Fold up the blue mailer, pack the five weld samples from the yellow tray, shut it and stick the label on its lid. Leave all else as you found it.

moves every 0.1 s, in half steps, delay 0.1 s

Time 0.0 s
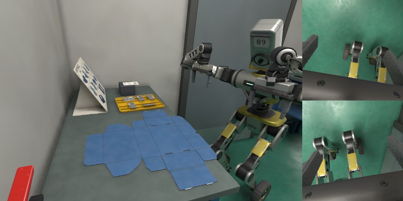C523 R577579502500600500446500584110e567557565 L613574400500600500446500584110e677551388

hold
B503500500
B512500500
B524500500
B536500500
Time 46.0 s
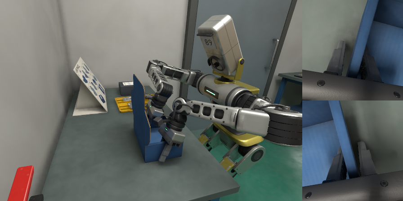C523 R493615434459591501478489597019e505555504 L509614377464591478468511594024e581555341

hold
L499538490
hold
hold
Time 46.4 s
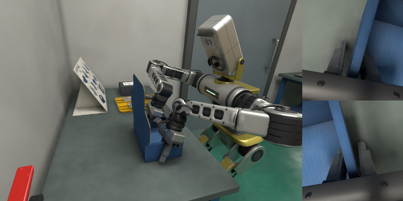C523 R493615434459591501478490597019e505556504 L509615377465591478469510594024e581556341

R494508501500500502505 L496518497
R494498501 L494500501
R494480501 L494482503e501486504
R500464500500500500500 L498466502498500502500e504480503
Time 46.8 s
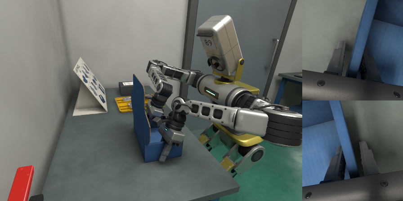C523 R493615434459591501478489597024e505555504 L509614377466592478469511594024e581555341

R512442500496496486500 L509444505509502491500e508478503
R518428500494494470500 L515428506519502477500e508476503
R518422502495496462500 L517420508523504471500e501474508
R517424508495502462500 L517420504525504471494e497478510
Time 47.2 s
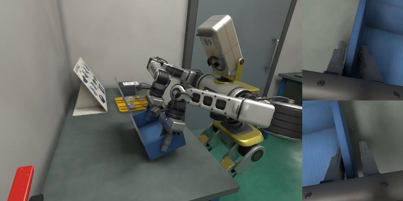C523 R496601434473596497474495596024e506551507 L511601379476596488471505595024e582551342

R505448542495526474500 L512426484527506489500e521496493
R494476577497550488500 L507436461529508506494e547514476
R485492603501564494500 L505450431530506514500e560528468
R500500500500500500516 L500502500500500500500
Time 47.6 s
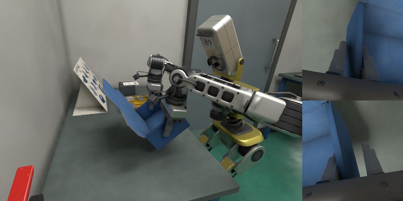C523 R499590437488599494486504599029e507548512 L513588380483598504476491597018e584548342

L500498500504502501500
L502498502506504503506
hold
hold
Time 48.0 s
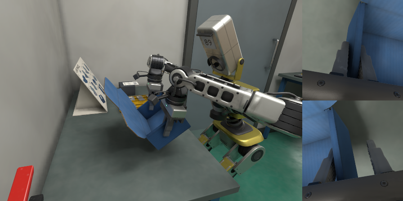C523 R499590437488599493486506599047e506548512 L513588380483598506476490597014e584549342

hold
hold
hold
hold
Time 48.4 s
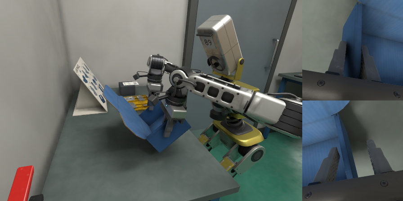C523 R499590437488599493486505599047e506548512 L513588380482598506476490597021e584549342

hold
R500496500 L500500500500500500490
R502466504 L500500500500500500490
R505442511500504500500 L500498500500500500496
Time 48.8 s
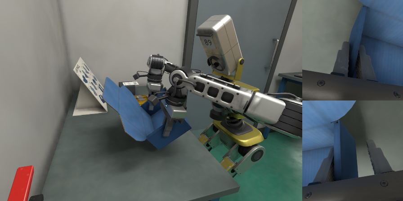C523 R499589437488599493486505599047e506548512 L513588380482598506477490597012e584549342

R499466538500524498500 L500498500
R485506570499546494500 L500502498500498502500
R474524594501558494500 L498508488499496506500
R468528613503566494511e508514592 L499510474498494512500
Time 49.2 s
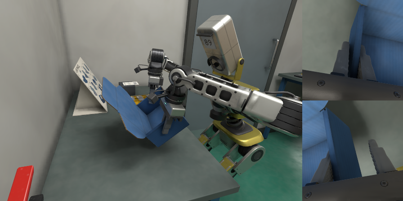C523 R500584444490599492505508600054e508546516 L512588384481598507478488597014e583548342

R500498498500498500500e500500498 L502500498500500500500
R503492473500480502500 L502498488
hold
L501498504
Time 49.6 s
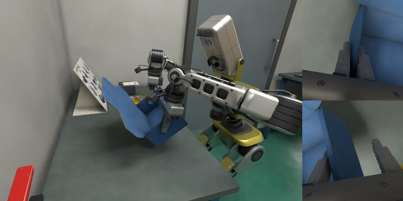C523 R500584444490599493508508599064e507546519 L511588385480598506476489597009e581547344

R498502502500504500490
hold
R499502504
R496500502500502500509 L500500498502500500497
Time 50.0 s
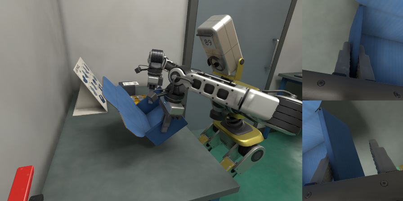C523 R500584444490599492509509599055e508546519 L511588386480598506477489597010e581548343

R490490487 L500500498502500500497
R486482468 L500500500502502502500
R488492467500496502500 L498506498499500508500
R494514483501490506500 L498514496496498515497
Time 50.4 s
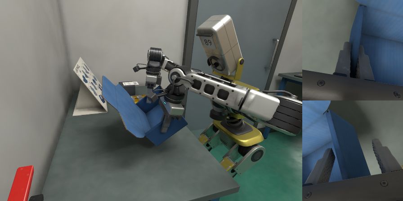C523 R498582440490599492510508599064e508545515 L511588385479598507477489597008e582548343

R493534491499486510500 L495522495493496521500
R491542491500480512486 L495526491489496528500
R491544489502478512500 L495526489490496532500
R491540489503480512500 L495522489490496532500
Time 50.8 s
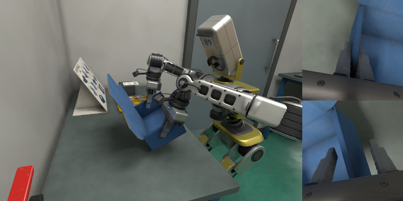C523 R496589438484598491497508600050e507548514 L510593383462593499476492597008e586551340

R488534487504480514500 L495518489490496530500
R486528488504480516500 L497514488488494530500
R486528488506482515500 L497514488488494530500e521512491
R486528486508484515500 L495514489490496530500e521514491
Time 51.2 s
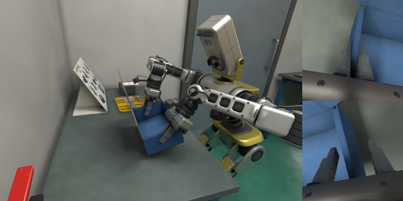C523 R494596435475596491481504598050e506551512 L509597381442581488474495596008e592555337

R486526486504486516500 L497516488491496527500
R489526489498490516500 L499518492491496523500
R491526493496496515500 L499522496494498517500
R494528497497498510500 L498524496497500510500
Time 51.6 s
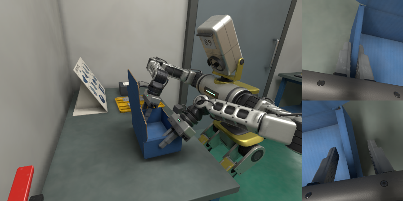C523 R491602433464593490472499596050e505552510 L508601379429568481472497596008e595559336

R498524496 L500522498499500506500
R500518500498500502500 L500518500
R502510500 L500510500
hold
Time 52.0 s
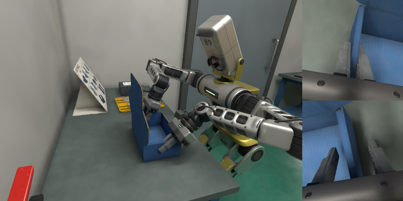C523 R490607432461591488472500596050e505554510 L508605378426564480472497596008e595562335

hold
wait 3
R500498500
hold
hold
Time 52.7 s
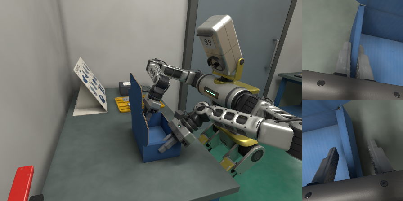C523 R490607432461591488472500596050e504554510 L508605378426565480472497596008e595562335

hold
R498518502508504501480
R499534504515508504474
R499536504515508504500
R499528504510508503495
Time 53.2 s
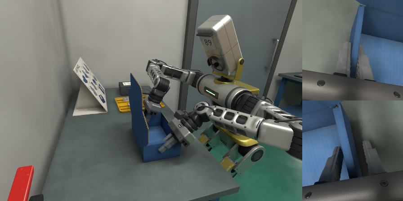C523 R490611433459591495474494596024e505555507 L508605378426565480472497596008e595562335

R498526502506504501500
R500526502 L500502500500500500514
L500500498
R500518502 L499500494501502496500
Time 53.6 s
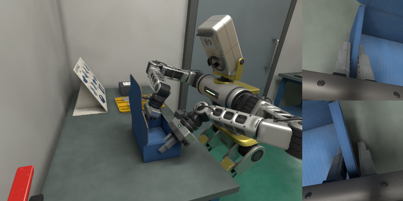C523 R490615433458591500477489597019e504556504 L508606378427565479471499596022e594561335

L497506494502500484500
L493514495504498471500
L492522497506498465500
L492524499505496463500e460474517
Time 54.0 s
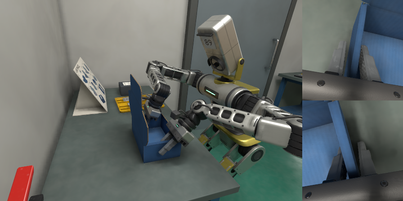C523 R490615433459591500477489597019e504557504 L508607378435573480471500596022e593560336

L494524501505496461500
L496520499503496463500
L498514498501498478500
L498506500
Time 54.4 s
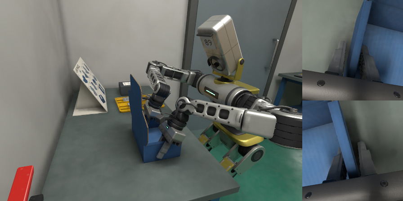C523 R490615433459591501477489597019e504557504 L507612378458589483469504595022e583555340

hold
hold
R498516502 L501500492498500498500
R501516504 L504500487495498495500
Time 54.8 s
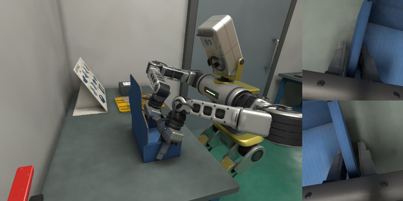C523 R490615433459591501477489597019e504557504 L507612378461590482469505595022e582555340

L504500487493496495500
L502500488
hold
hold
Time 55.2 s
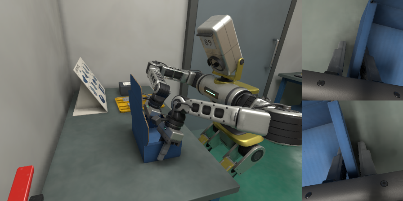C523 R490615433460591500477490597019e504557504 L507612376464591480469509595023e582555341

hold
hold
hold
hold
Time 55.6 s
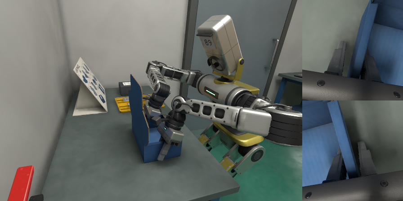C523 R490615433460591500477490597019e504557504 L508612376464591480469509595023e582555340

L501508492
L503516492
L503524492
L503530492
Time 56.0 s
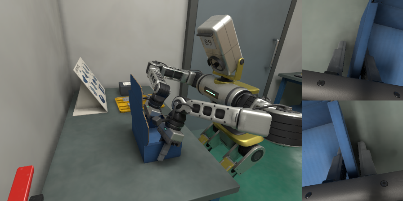C523 R490615433460591500477490597019e504557504 L508613376463591480469508595023e582555340

L503532492
L503536492496496499500
L501538492
L503542492
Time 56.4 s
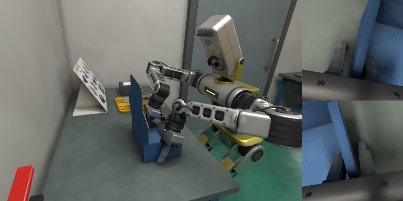C523 R490615433460591500477490597019e504557504 L508615376463591480468508594023e582556340

hold
hold
hold
L499518496
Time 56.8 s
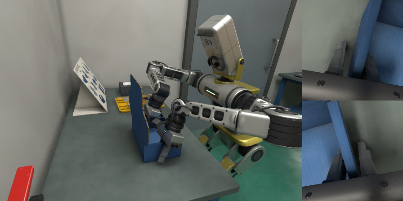C523 R490615433460591500477490597019e504557504 L508615376465591480468508594023e581556340

L496498502496500502500e497490504
L495484507501502506500
L493476509503502508500
L495484507
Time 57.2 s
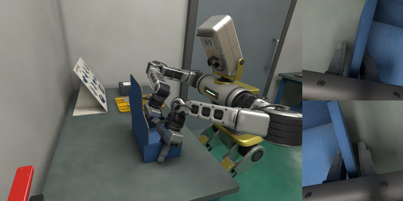C523 R490615433460592500477490597019e504557504 L508614377465592481469507595022e581555341

L497494504500500502500
hold
hold
R500504502501500506505 L500500500500500500508
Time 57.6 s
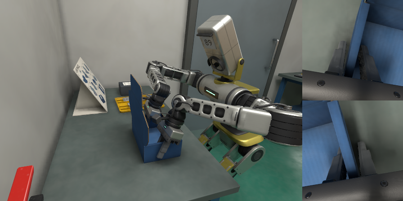C523 R490615433460592500477490597019e504557504 L507611378463591483469506595022e582555341

R502492500501500504521 L500500498500500500518
R504474498496498501500 L502490498502500498500
R505454495493496493500 L504476498503500492500
R510436499494496481500 L510452501506500483500
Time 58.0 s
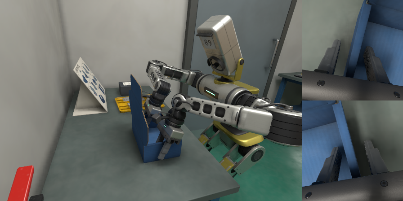C523 R491611433461592499476491597040e505556505 L508610378464592483469505595040e582554340

R516428502496496472500 L517434504513502476500
R521424503500496468500 L519426506517502472500
R519428508500502468500 L519426504519502473491e494472513
R506454535497522478500 L514432482523506489500e522488495
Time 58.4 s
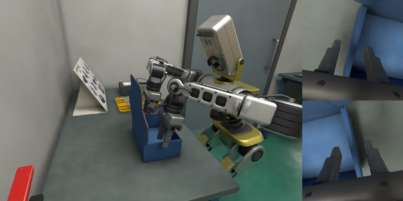C523 R495595433481598497473498596040e506551507 L511595379481598493471501596039e581550342

R494480567497544490500e503486558 L509442457529508506491
R492492582497554494500 L502456437532506514500
R492494582497556494511 L499468430530506516491
R490496582499556494500 L495474426530506516500
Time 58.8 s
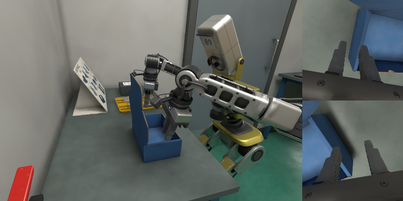C523 R494590448489599498505502600040e506548517 L513583369477596516477479595013e589551339

R492498582499556496526 L489474427532506516494
R498502583499556496500 L470476435532508516500
R504508582497554494540 L451478448528508517495
R508516580497554494520 L448484468524504513500
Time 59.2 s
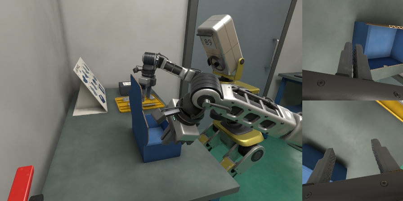C523 R493590466492600501546503589076e509549533 L508578354467586540486454588000e594557336

R512520579497556494516 L458490485517502510500
R514520577499556494500e531514567 L475494493
R514522577499554494500e537514568 L492498499502500502500e494494503
R514522577497554494500
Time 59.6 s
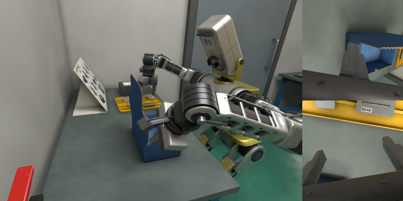C523 R495594483497600501579502562096e514553549 L501575350463579549491444582000e587558338

R513520575498552496500 L500500500
R510516561499536496500
R507512543500516498500
R503508524
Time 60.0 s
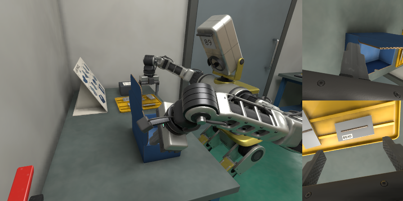C523 R497598498500600500594500534096e523558562 L501575350463579549491444582000e587557338

R501502508
hold
hold
hold
hold
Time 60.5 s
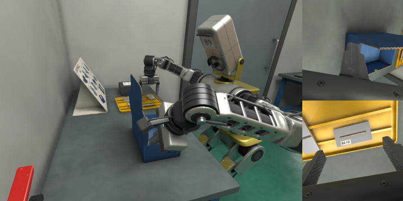C523 R498599500500600500594500533096e525559565 L501576350463579549491444582000e587557338

hold
L500498502
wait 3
R498544502
R497584504500498500500
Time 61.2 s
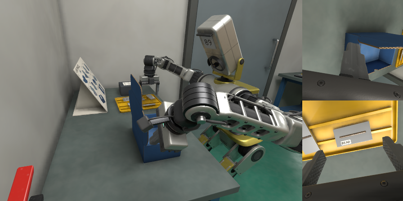C523 R498599500500600500594500534096e525559565 L501575350463579549491444582000e587557338

R499580504
R500550502
R500524500
R500508500
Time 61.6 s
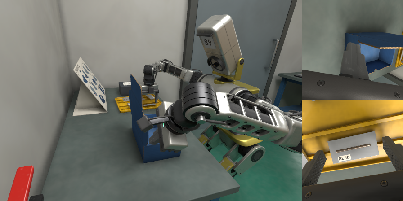C523 R497614500500600500594500534096e525565567 L501575350463579549491444582000e587557338

hold
R500500500500500500482
hold
hold
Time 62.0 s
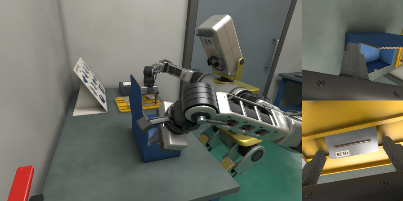C523 R497615500500600500594500534096e525565567 L501575350463579549491444582000e587557338

hold
hold
R500500500500500500497
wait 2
R499450494500498500500e497474490
R496406482500492500500
R491406447500472500500 L502500498
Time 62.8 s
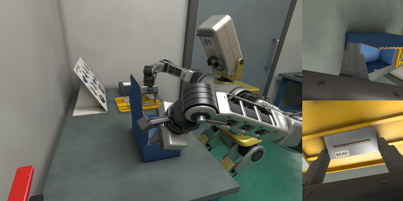C523 R498614500500600500594500534080e525563566 L501575350463579549491444582000e587557338

R487434413502450500500
R484454393502438500500
R484464389500436500500
R488470387498436500500e459470396
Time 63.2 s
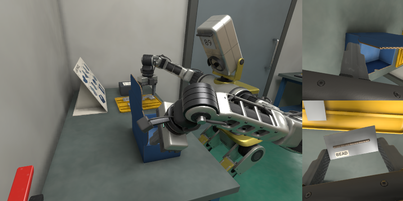C523 R495596486500600501581500558080e515554550 L501575350463579549491444582000e587557338

R491476384498436500500
R503484383500436500500
R513496383500436500500
R520500385498436500500
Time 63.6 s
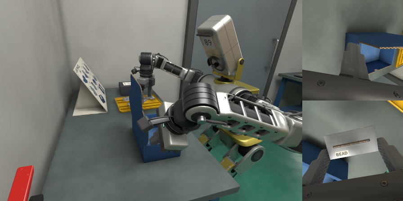C523 R494589458501600501539499592080e507549527 L501575350463579549491444582000e587557338

R524502384498438500500
R525504382498438500500
R524506384498440500500e516500389
R522518388498460502500
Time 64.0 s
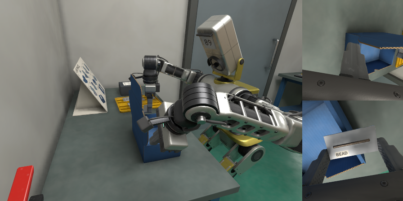C523 R500590432501600501492499600080e507550502 L501575350463579549491444582000e587557338

R520536401498482502500
R512572434
R504598469
R499592492
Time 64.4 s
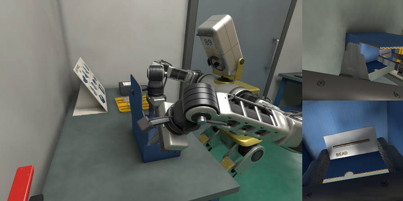C523 R504598412500600501472499596080e511553483 L501575350463579549491444582000e587557338

R500568500
R498548502500500500500
R498534502
R500518500
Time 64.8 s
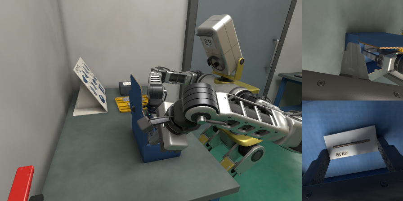C523 R504613411500600500473500596080e509562483 L501575350463579549491444582000e587557338

hold
R500504500
hold
R500504500500500500512
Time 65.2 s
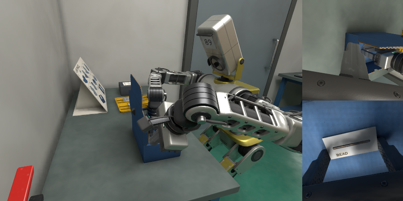C523 R504617411500600500472500596080e509563483 L501575350463579549491444582000e587557338

hold
hold
hold
R500494500
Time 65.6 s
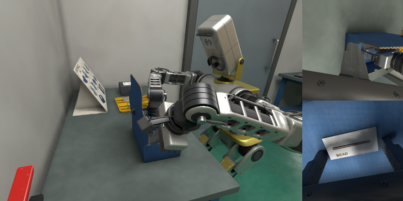C523 R504617411500600500472500596092e509563483 L501575350463579549491444582000e587557338

R500454500
R498410500
R497390508
R497398523
